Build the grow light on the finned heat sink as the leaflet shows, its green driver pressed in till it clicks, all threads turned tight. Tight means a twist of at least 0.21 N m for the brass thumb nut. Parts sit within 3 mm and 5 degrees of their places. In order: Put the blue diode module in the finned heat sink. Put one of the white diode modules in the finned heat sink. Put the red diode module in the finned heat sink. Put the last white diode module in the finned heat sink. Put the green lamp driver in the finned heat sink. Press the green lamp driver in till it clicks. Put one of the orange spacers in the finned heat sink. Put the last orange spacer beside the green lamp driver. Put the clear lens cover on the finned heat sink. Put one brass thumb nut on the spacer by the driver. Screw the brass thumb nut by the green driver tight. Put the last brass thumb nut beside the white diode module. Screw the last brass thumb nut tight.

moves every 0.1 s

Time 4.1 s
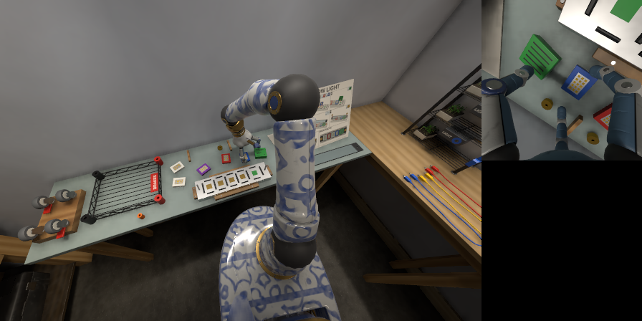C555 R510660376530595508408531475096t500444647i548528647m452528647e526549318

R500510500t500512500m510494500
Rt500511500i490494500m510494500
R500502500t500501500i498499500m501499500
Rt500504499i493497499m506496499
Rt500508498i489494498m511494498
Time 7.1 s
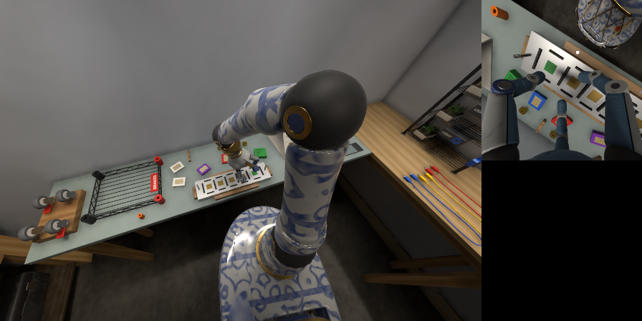C555 R507650342530595509409531472060t500462646i533519647m467519647e526535291

R501501511500500499500t500497500i503501500m497501500
R502501522500500498500t500492500i507504500m493504500
R503503533501500497500
R504503540502500497500e500513531
R505503544502501496500
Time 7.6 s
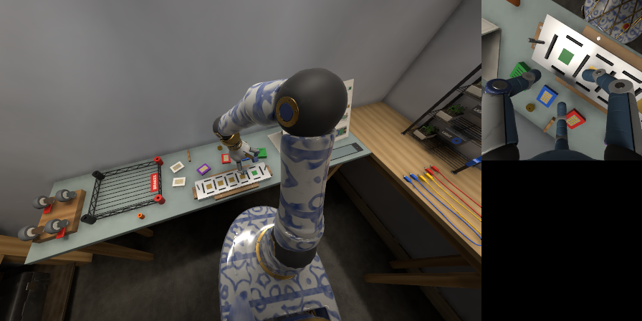C555 R508651354533594510410535472074t500455646i539523647m461523647e526539301

R505504545502501496500
R504505540502500496500
R504505534501500497500
R503506524501500498500
R501508514
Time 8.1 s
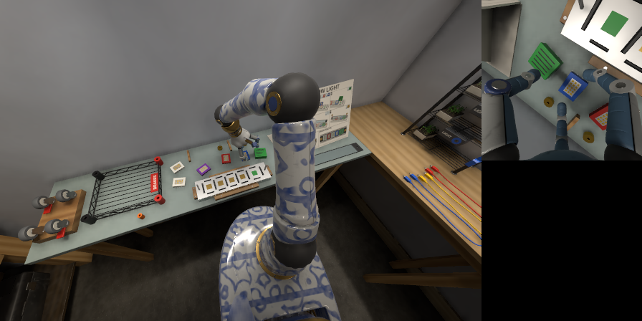C555 R510653372538592510412540474075t500454646i539523647m461523647e524547315

R500505505
hold
R500500500501500500500
R500500500
hold
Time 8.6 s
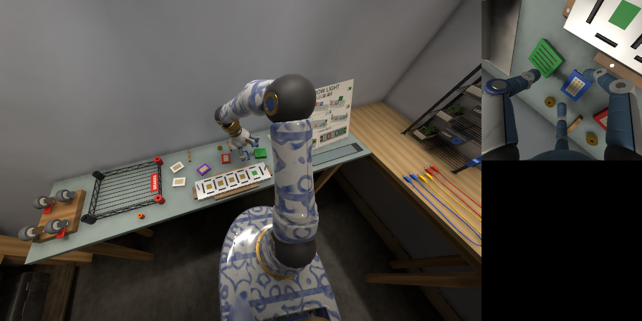C555 R510655375539591511412541474075t500454646i539523647m461523647e524548316

R500501500
R499508500
R499516500500499500500t500503500i498498500m502498500
R499518500t500505500i496497500m504497500
R500515500
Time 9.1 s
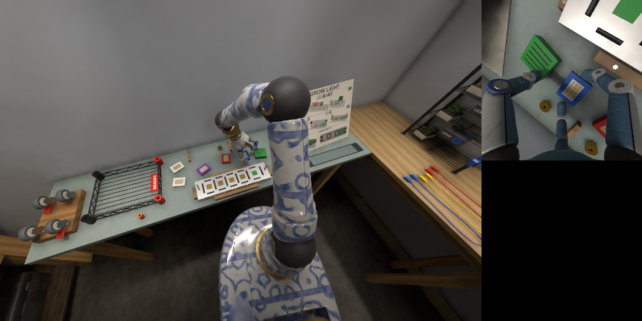C555 R510661375539591512413541474069t500458646i537521647m463521647e523551319

R500508500t500505500i495497500m505498500
Rt500502500i497498499m503499499
Rt500506499i492496498m508496498
Rt500508498i489494497m511494497
Rt500508498i488494497m512494497
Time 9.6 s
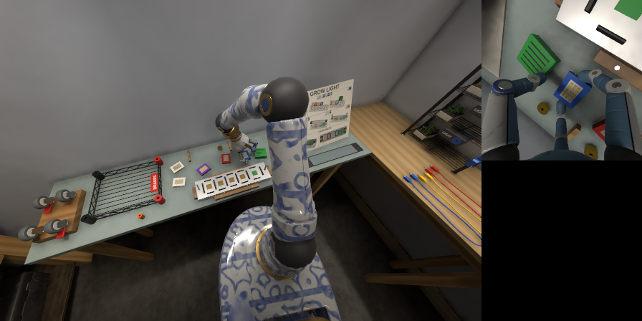C555 R510663375539591512413541474059t500464646i534518646m466518646e522551320

hold
Rt500495502i499503501m501503501
Ri499504501
R500495497i498505501m502504501
R499485492
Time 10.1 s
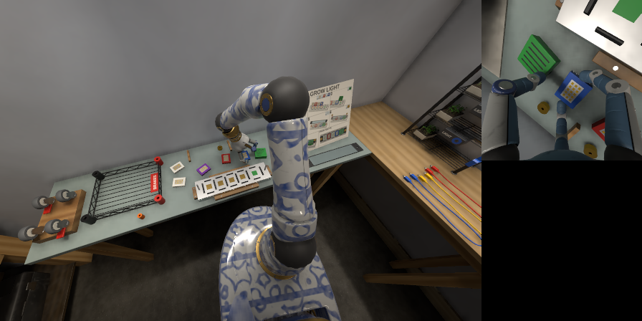C555 R510662374539591512413541474062t500463647i535520647m465520647e523551319

R498479482
R497478469500499500500m503500500
R496479458i497499499m504499499
R495480452499499500500i496499499
R495483451499499500500i496498499m505499499
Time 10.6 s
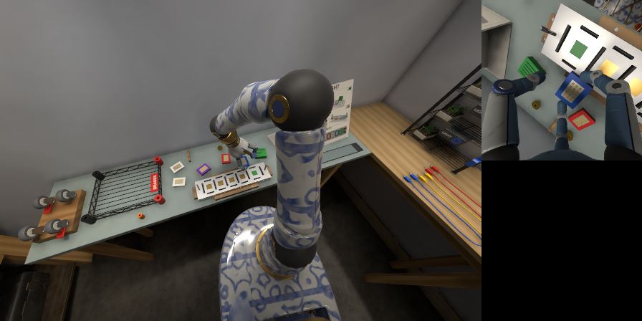C555 R508651355538591513413541472062t500462647i534521647m466520647e524541304

R495487453499499500500m505499499
R496494462m505498499
R497505477i495498499
R499509490
R500505497i494498499m505498499
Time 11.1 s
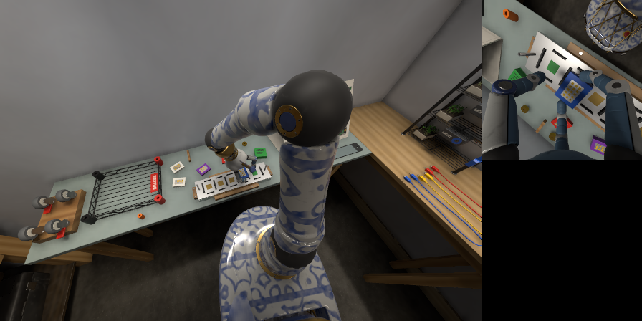C555 R507651341538591513413541471062t500462647i535520647m466520647e524536293

hold
R500500500m506498499
Ri494498499
R500503500500499500500i494498498
R501508500i493498498
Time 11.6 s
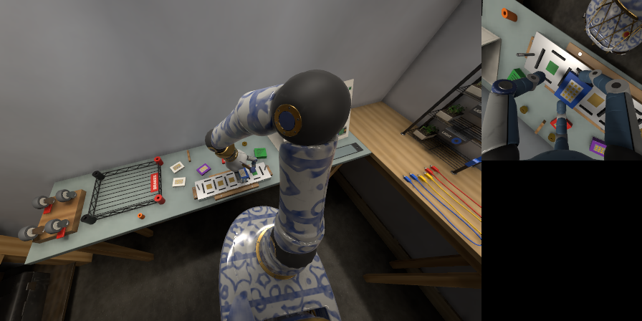C555 R506651342538591513413540471061t500462647i534519647m466519647e524536294

R501512500m507498498
R501511501
R500507500t500494500i499502499m502502499
Rt500493500i501503499m500504499
R500501500i501504499m499504499
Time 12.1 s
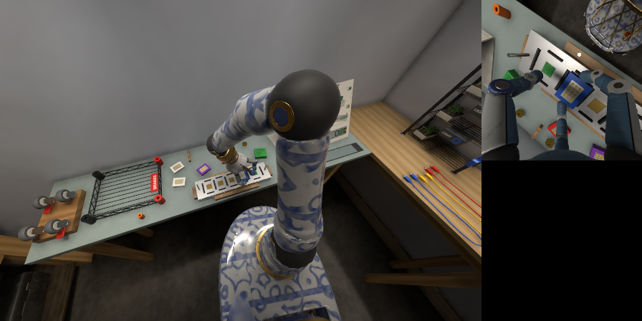C555 R507656342538591513413541471067t500457647i535520646m465521646e523538297

Rt500497500i501503500m498503500
Ri501503500
Ri502502501m497501501
Ri503500501
Rm498500500
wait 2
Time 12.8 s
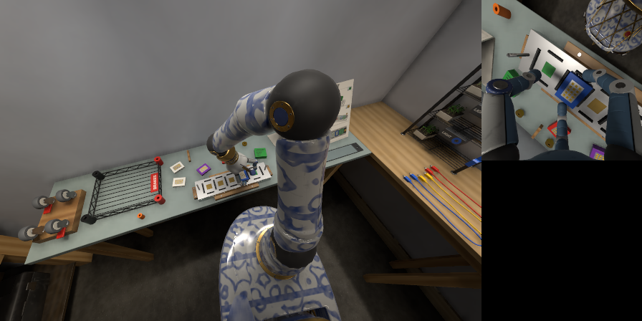C555 R507656342538591513413540471073t500455647i539523647m462523646e523538297

R496490501500501500500t500499500i501500500m498500500
R489482502500504501500
R477485503500510502500
R466494505499514502500t500499500
R458501506499517503500
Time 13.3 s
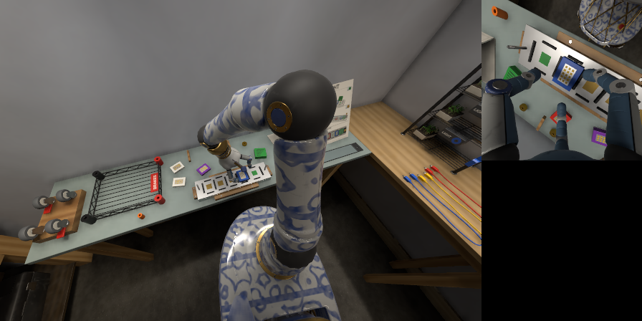C555 R500651343538592510410539479075t500455647i539523647m460523646e520539299

R455504506499519503500
R455504506500519504500
R455504507500519504500
R455504507500519504500
R454504506500519504500
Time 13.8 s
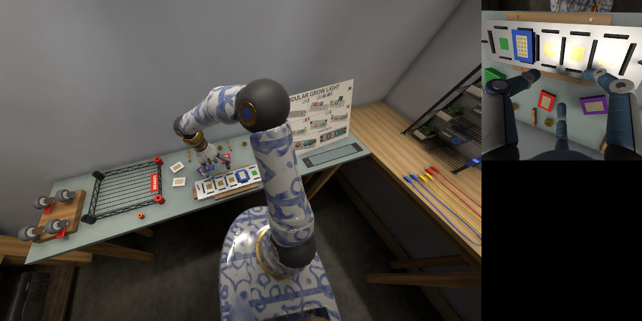C555 R474652346533594495407533514075t500454647i539523647m460523646e509549311

R455504506501519504500e481521517
R455503506502519504500
R455504507502519504500
R455504506502519504500
R455504506502519504500
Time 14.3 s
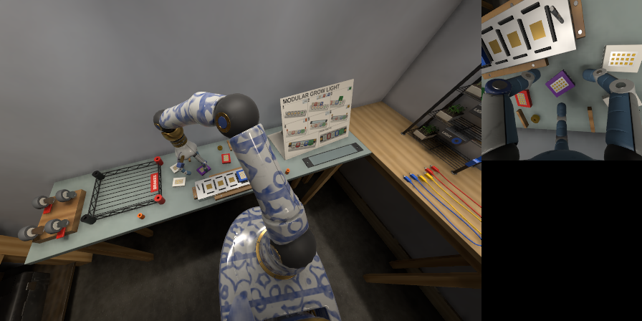C555 R450654349524596487415528546075t500454647i539523647m460523646e497560319

R455503506502519504500
R458503506502518503500
R462503506502516503500
R470503504502512503500
R480502503502508502500
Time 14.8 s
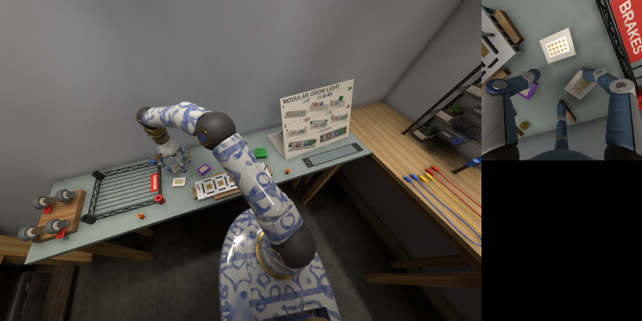C555 R429656351516597484432523570075t500454647i539523647m460523646e485573320

R491500502
R497500500
hold
hold
R501508501
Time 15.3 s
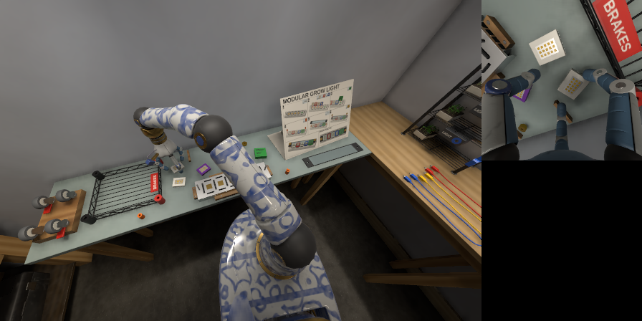C555 R426656351514598485434521572075t500454647i539523647m460523646e484574320

R501517502t500503500i498499500m502499500
R500519502t500505500i496497500m504498500
R500514501t500505500
R500508500t500505500i496497500m504498500
Rt500504500i496498500m504498500
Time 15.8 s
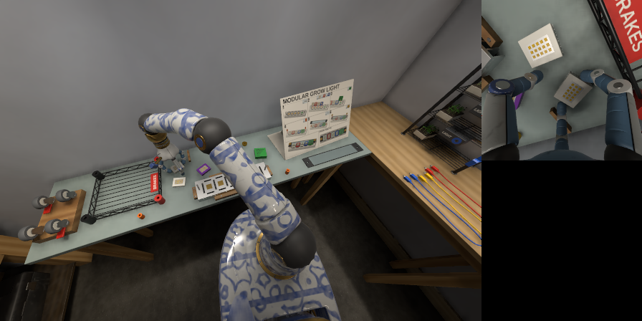C555 R426664352514598485434521572067t500459647i536520647m463521646e483578321

Rt500504499i496498499m504498499
Rt500506498i492496498m508495498
R501498500t500508498i488494497m512493497
R503491499500502500500
R506483498500505500500t500496502i499502501m502502501
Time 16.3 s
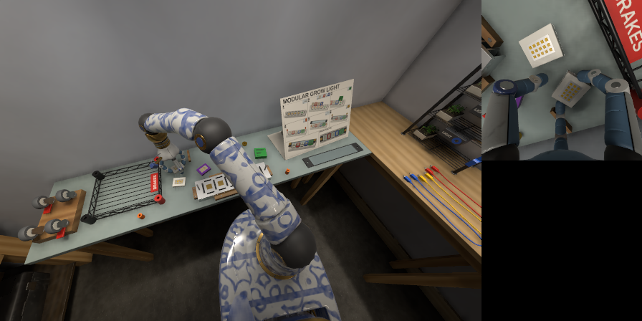C555 R426662352514598484435521573055t500468645i533516646m466516646e483576321

R511484497500511500500t500494502
R516490496500515500500i499504500m502504501
R520494495500518500500m503502500
R521495494500519500500i497501500
R521496494500519500500m504500500
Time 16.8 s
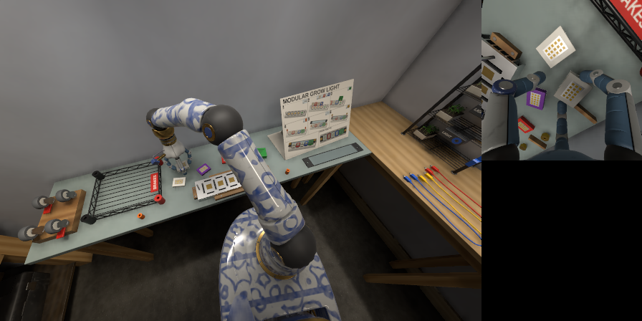C555 R434657350509598482456520588062t500463647i535520647m466520647e491566319

R520496494499519500500i496500500
R520496494499518500500
R521496495500518500500i495499499m504499499
R521496495500519500500m504498499
R521496495500519500500i495498499
